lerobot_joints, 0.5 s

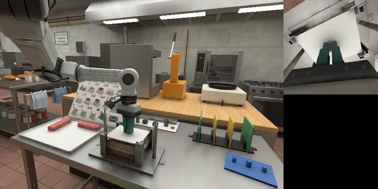R joints -55 65 106 116 -60 -88 -55, 659 -60 111, 0 0 -100, 18 98 0, 13. Torso joints 585. Base. Camera 159 -352 400, 88 41 -22, 43 -90 3
{"j1.pos": -55.1, "j2.pos": 64.5, "j3.pos": 106.1, "j4.pos": 115.7, "j5.pos": -60.4, "j6.pos": -87.9, "j7.pos": -54.7, "grip.pos": 14, "t1.pos": 584.6, "forward.pos": 0.0, "left.pos": 0.0, "turn_left.pos": 0.0}

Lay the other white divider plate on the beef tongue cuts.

{"j1.pos": -55.3, "j2.pos": 63.6, "j3.pos": 107.2, "j4.pos": 114.4, "j5.pos": -59.0, "j6.pos": -86.8, "j7.pos": -53.9, "grip.pos": 30, "t1.pos": 584.7, "forward.pos": 0.0, "left.pos": 0.0, "turn_left.pos": 0.0}
